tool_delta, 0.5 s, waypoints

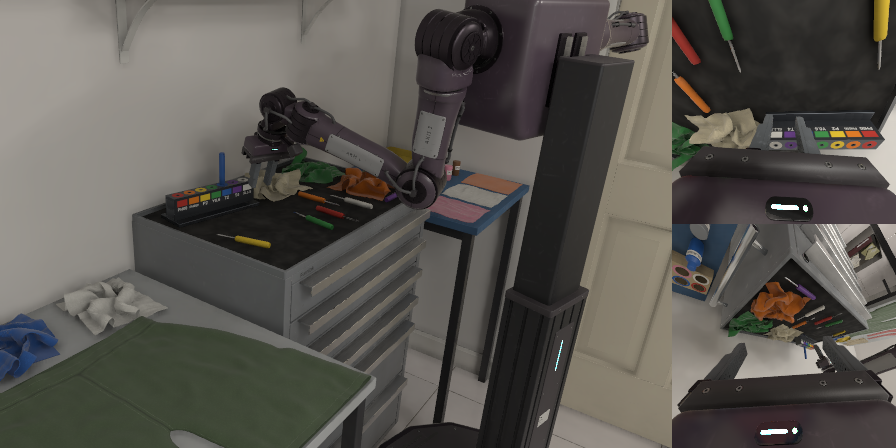R 303 387 1694, -72 67 -18, 24 0 -97, 110. L -151 492 1408, -20 95 24, -78 -1 -63, 31. Base. Camera 1545, 3 39 92, 100 -7 0

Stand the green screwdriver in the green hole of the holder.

R500500499 L512492501504513516503 B500500500
